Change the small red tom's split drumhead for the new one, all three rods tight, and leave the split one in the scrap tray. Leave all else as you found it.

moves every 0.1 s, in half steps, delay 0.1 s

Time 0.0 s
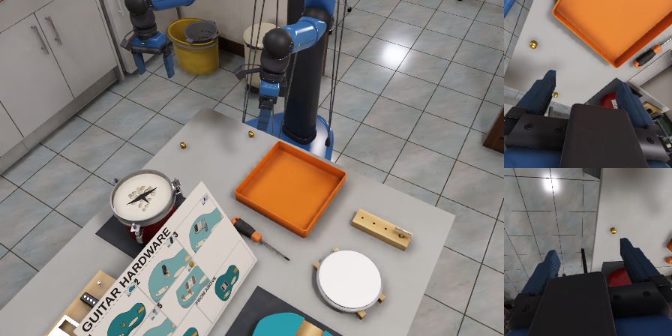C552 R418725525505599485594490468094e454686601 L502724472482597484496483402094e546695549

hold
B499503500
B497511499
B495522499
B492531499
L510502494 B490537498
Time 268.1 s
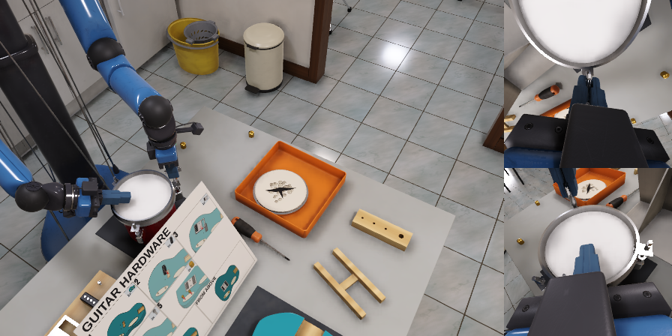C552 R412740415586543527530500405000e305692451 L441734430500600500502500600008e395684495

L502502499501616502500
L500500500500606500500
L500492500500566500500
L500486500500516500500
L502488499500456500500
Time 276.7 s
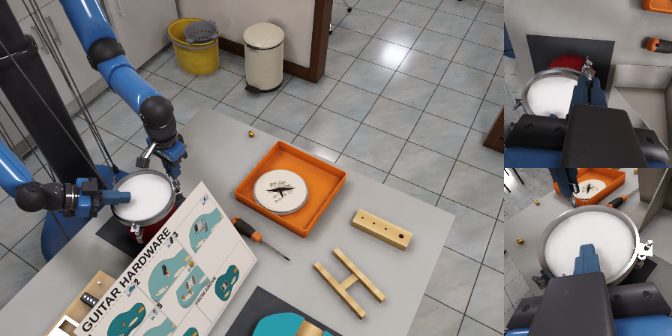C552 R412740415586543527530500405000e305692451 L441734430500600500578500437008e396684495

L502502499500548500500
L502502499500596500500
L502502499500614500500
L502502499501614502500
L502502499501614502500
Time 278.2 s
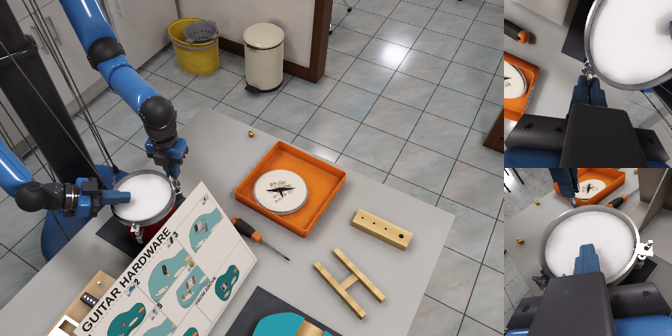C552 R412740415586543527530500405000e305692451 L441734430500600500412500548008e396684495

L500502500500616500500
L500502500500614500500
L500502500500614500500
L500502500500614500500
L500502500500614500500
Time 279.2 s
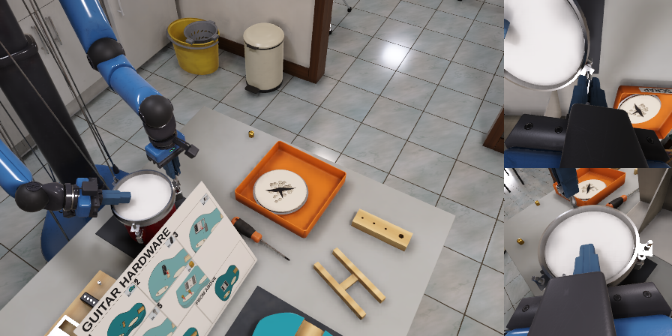C552 R412740415586543527530500405000e305692451 L441733430500600500563500578008e395684495

L502496499503408501500
L501500497503390501500
L501500497500388500500
L502502496500386500500
L502502496500384500500
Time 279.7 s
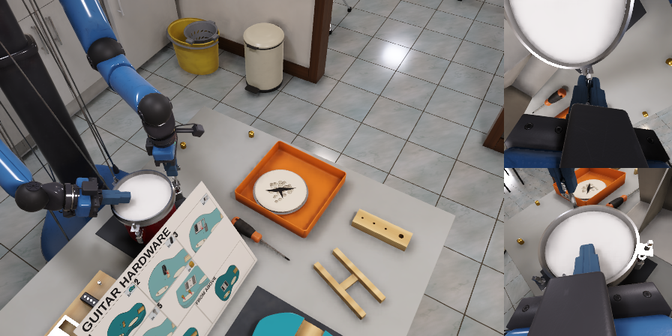C552 R412740415586543527530500405000e305692451 L441732430500600500465500593008e396684495

L502500499500386500500
L502500499500386500500
L502502499501386502500
L501502497501386502500
L502500499502386499500
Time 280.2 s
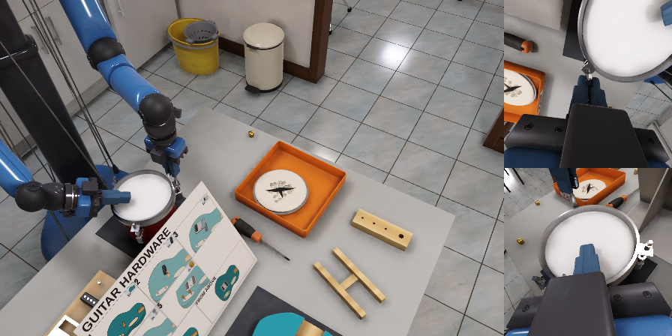C552 R412740415586544527530500405000e305692451 L441732430500600500401500512008e396683495

L503500498502386499500
L502500499500386500500
L502500499500386500500
L502502499500386500500
L502502499500386500500
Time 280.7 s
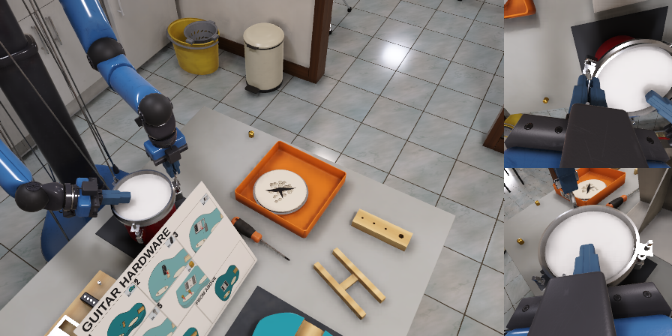C552 R412740415586544527530500405000e305692451 L441732430500600500435500424008e396683495

L502502499500386500500
L502500499500384500500
L502500499500386500500
L502500499500386500500
L502502499500386500500
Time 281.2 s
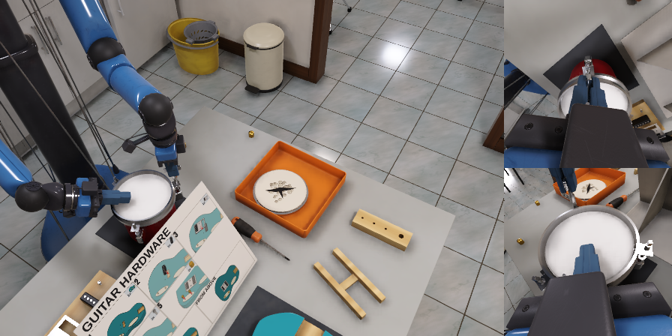C552 R412740415586543527530500405000e305692451 L441732430500600500537500407008e396683495

L500502500500394500500
L500506500500434500500
L502510499
L501512497500496500500
L502512499
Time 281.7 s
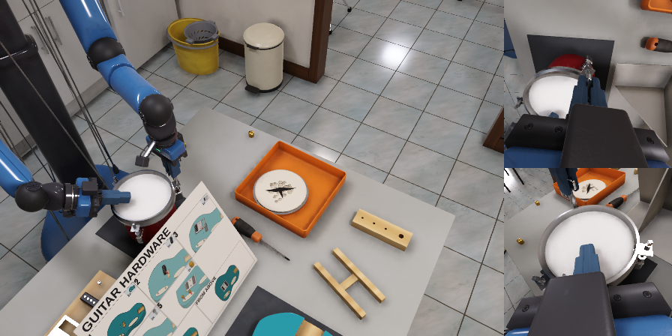C552 R411740415586543527530500405000e305692451 L441734430500600500578500437008e396684495

hold
hold
hold
L502502499500548500500
L502502499500596500500
L502502499500612500500
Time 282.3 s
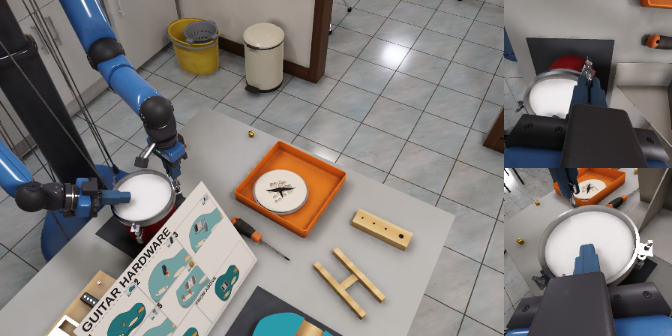C552 R412740415586543527530500405000e305692451 L441734430500600500551500414008e395684495

L502502499501614502500
L502502499503616501500
L502502499500614500500
L502502499500614500500
L502502499500614500500
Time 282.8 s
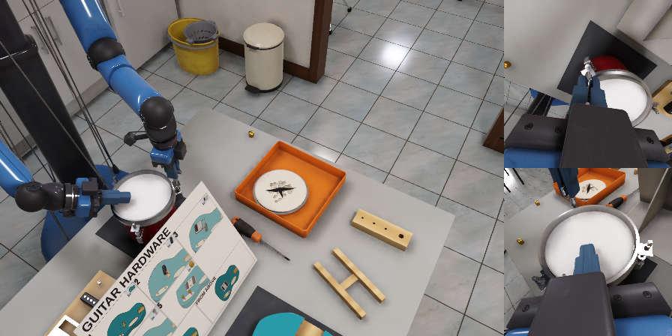C552 R412740415586543527530500405000e305692451 L441735430500600500457500410008e396684495

L502502499500614500500
L501502497500614500500
L501502497502614499500
L502502499500614500500
L502502499500616500500
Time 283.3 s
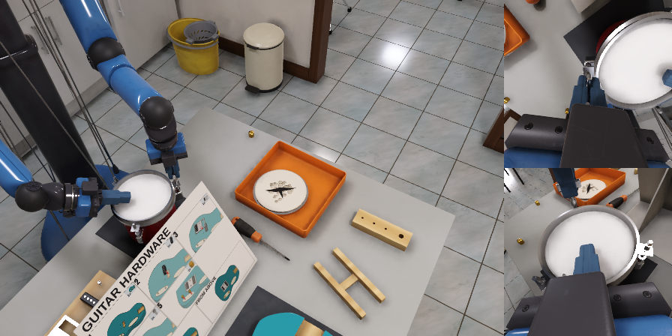C552 R412740416586544527530500405000e305692451 L441735430500600500400500507008e396684495

L500502500500616500500
L500502500500614500500
L500502500500614500500
L500502500500614500500
L500502500500614500500
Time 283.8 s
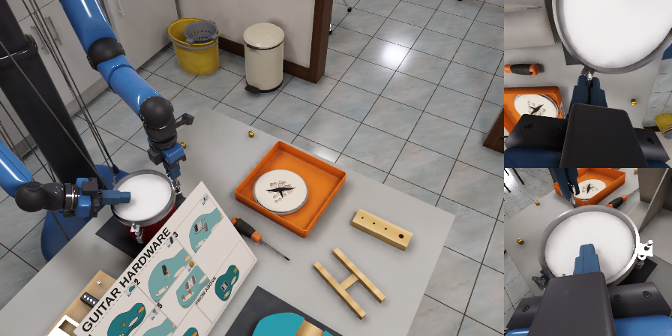C552 R412740415586543527530500405000e305692451 L441735430500600500450500587008e395684495

L500502500500614500500
L502502499501614502500
L502502499501614502500
L500500500500606500500
L500492500500566500500
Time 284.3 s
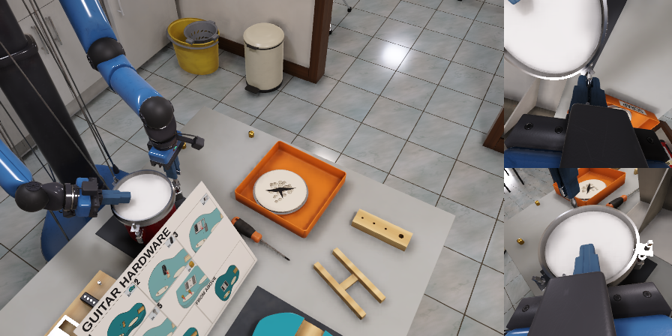C552 R412740415586543527530500405000e305692451 L441735430500600500560500580008e395684495

L500486500500516500500
L502488499500456500500
L502494499500408500500
L501498497501388502500
L501502497501386502500
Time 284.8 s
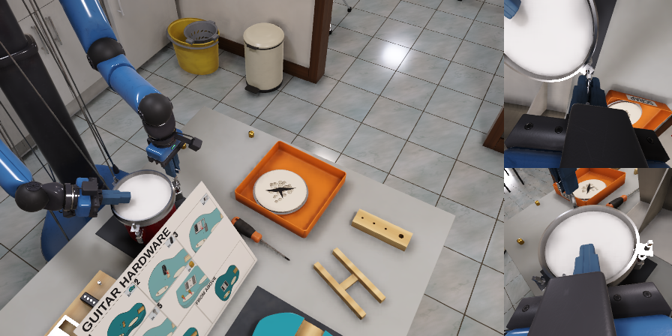C552 R411740416586544527530500405000e305692451 L441732430500600500517500598008e396684495

L502502496502386499500
L502502496502386499500
L501500497500386500500
L502500499500386500500
L502500499500386500500
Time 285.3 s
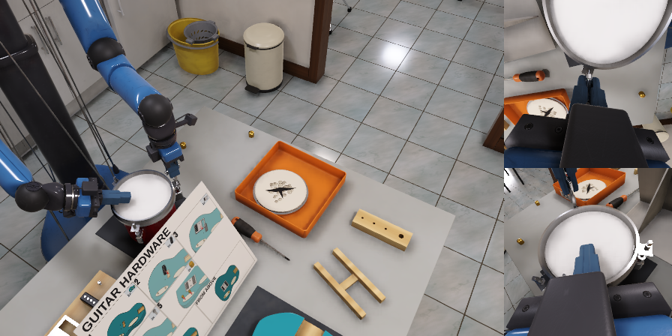C552 R412740415586543527530500405000e305692451 L441732430500600500428500570008e396683495

L502500499500386500500
L502502499500386500500
L502502499501386502500
L502502499501386502500
L503500498500386500500
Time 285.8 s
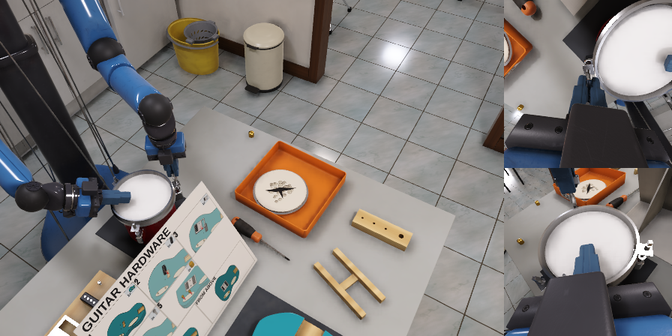C552 R412740415586544527530500405000e305692451 L441732430500600500405500469008e396683495

L502500499500386500500
L502500499500386500500
L502502499500386500500
L502502499500386500500
L502502499501386502500
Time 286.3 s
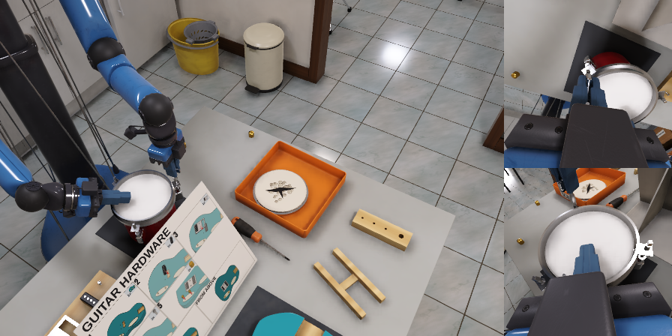C552 R412740415586544527530500405000e305692451 L441732430500600500483500401008e396684495

L502500499501386502500
L500500500500386500500
L500502500502394499500
L502506499500434500500
L501508497500476500500
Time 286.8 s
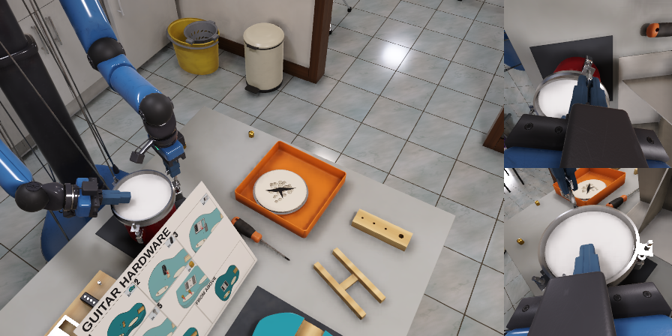C552 R412740415586544527530500405000e305692451 L441733430500600500576500435008e396684495

L502510499
L502512499
hold
hold
hold
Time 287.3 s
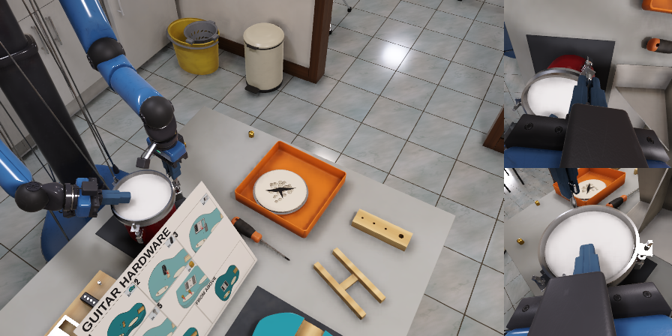C552 R412740415586543527530500405000e305692451 L441735430500600500578500437008e396684495

L502502499500544500500
L502502499500590500500
L502502499500604500500
L502502499500604500500
L502502499500606500500
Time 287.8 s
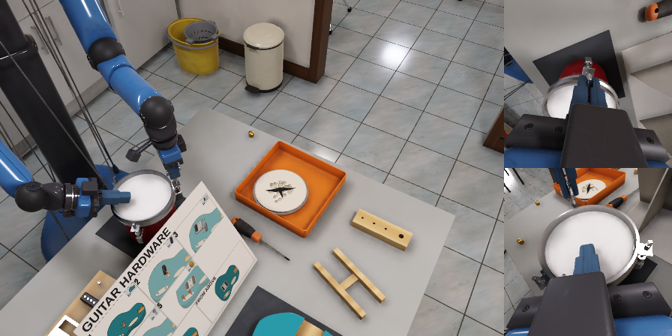C552 R412740415586543527530500405000e305692451 L441735430500600500526500403008e396684495

L502502499500606500500
L502502499500606500500
L502502499502606499500
L501502497502606499500
L501502497500600500500
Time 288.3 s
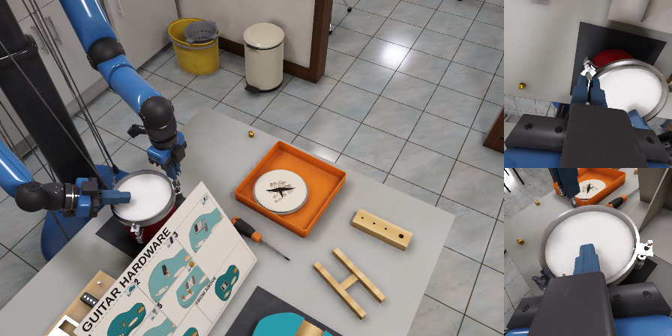C552 R412740415586543527530500405000e305692451 L441735430500600500432500427008e396684495

L502502499501562502500
L502502499500522500500
hold
hold
L502502499501526502500
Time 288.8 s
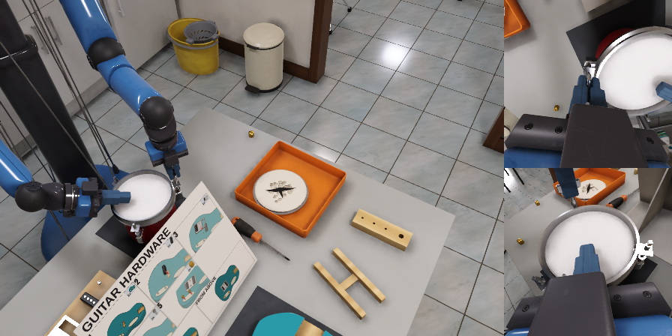C552 R412740415586543527530500405000e305692451 L441735430500600500410500457008e396684495

L502502499501550502500
L502502499500536500500
hold
hold
L502502499502518499500
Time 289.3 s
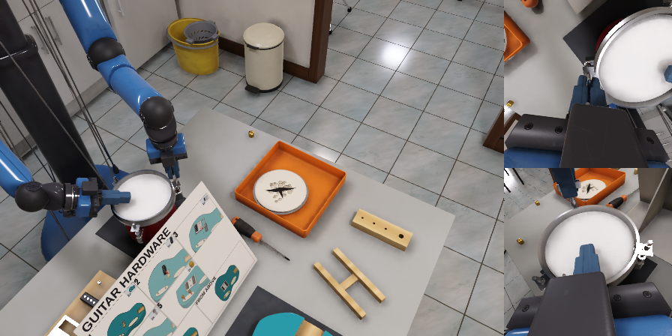C552 R412740415586543527530500405000e305692451 L441735430500600500402500479008e396684495

L502502499500530500500
L502502499500522500500
hold
hold
L502502499501514502500
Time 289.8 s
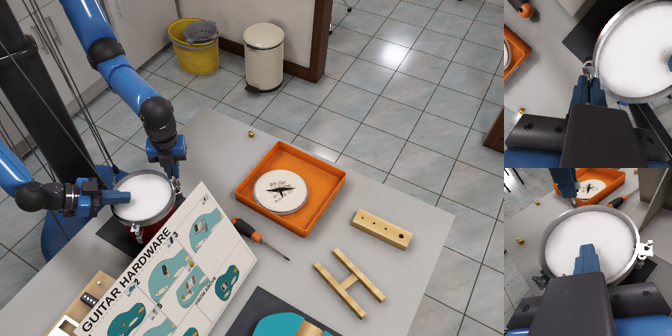C552 R412740415586543527530500405000e305692451 L441735430500600500400500493008e395684495

L502502499501524502500
L502502499500518500500
hold
hold
L501502497500512500500
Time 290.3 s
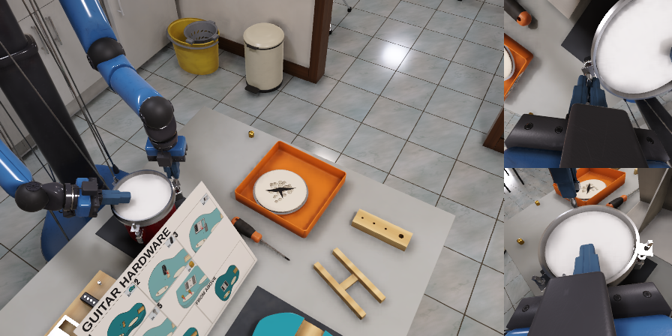C552 R412740415586543527530500405000e305692451 L441735430500600500400500504008e396684495

L501502497500522500500
L502502499500518500500
hold
hold
L502502499502482499500
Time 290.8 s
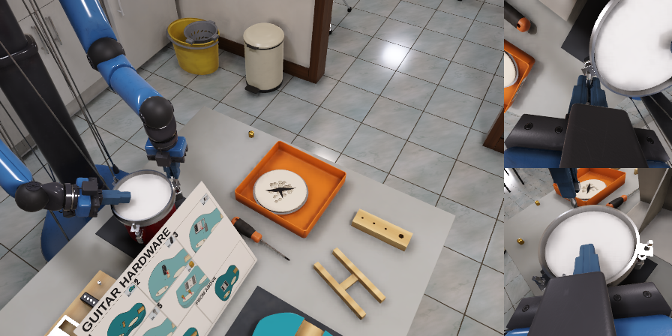C552 R412740415586543527530500405000e305692451 L441735430500600500401500512009e396684495

L502498499502460499500
L502488499501470502500
L499474498501486502500
L488464495500480500500
L473464492500464500500
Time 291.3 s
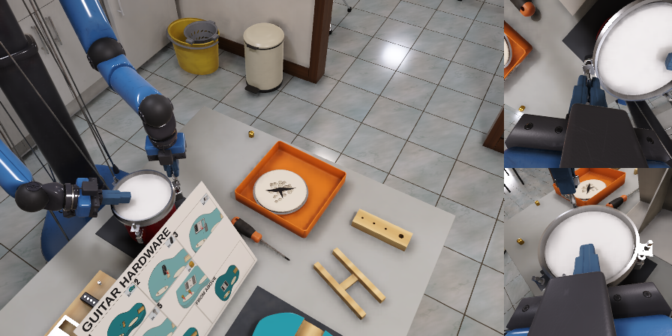C552 R412740415586544527530500405000e305692451 L440730430500600500401500486008e395684494

L454472492500442500500
L441482490500426500500
L437488490498420501500
L438492492498418501500
L437494494498416501500
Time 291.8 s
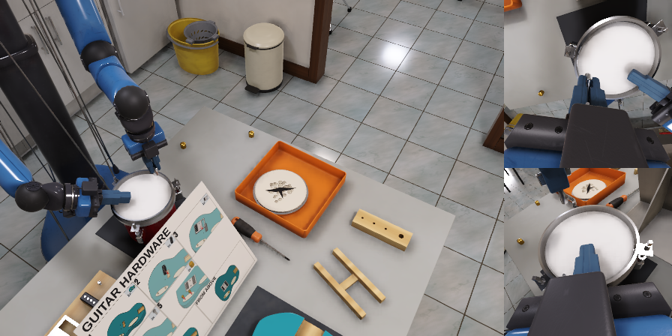C552 R412740415586543527530500405000e305692451 L424724428501600499431500428008e388687496

L439496498497416502500
L440496499497418502500
L440496499497418502500
L439500502497418502500
L442506507499420503500
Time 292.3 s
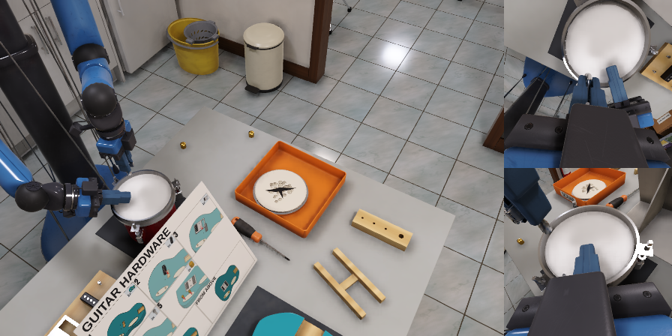C552 R412740415586544527530500405000e305692451 L407723428502600496503496400008e380691500

L453516518505436504500
L464524522507454505500
L481520515505476504500
L496508505501492502500
L502502499
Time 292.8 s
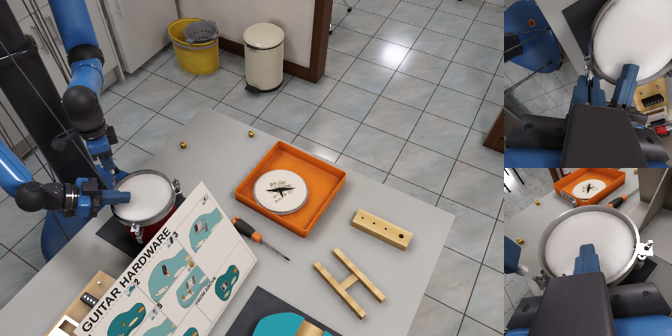C552 R412740416586544527530500405000e305692451 L399727432500600500538500408008e376693504

hold
L501502497500502500500
L501514497500508500500
L501526497502514499500
L503524498500510500500
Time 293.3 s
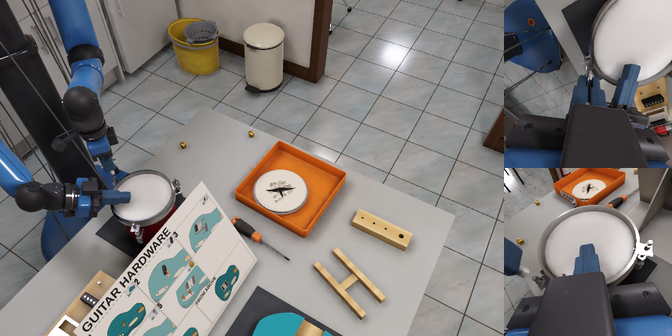C552 R412740415586543527530500405000e305692451 L399730432500600500533500406008e376693505

L503516498500504500500
L502512499
L501510497
hold
L502506499500502500500
